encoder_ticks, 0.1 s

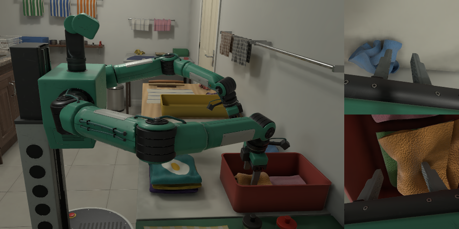R joints 98 49 -102 77 -73 77 26, 701 -340 69, 6 22 -97, 0 -98 -22, 70. L joints 102 10 -104 69 -91 70 -127, 752 -15 107, 34 -6 -94, 15 99 -1, 34. Torso joints 505. Base. Camera 315 -1192 610, 11 93 -34, 99 -10 3
3168,2600,885,2922,1213,2920,2347,70,3210,2157,862,2836,1018,2842,600,34,505,0,0,2048

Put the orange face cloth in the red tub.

3169,2600,886,2924,1213,2921,2349,70,3210,2157,862,2836,1018,2842,600,34,505,0,0,2048
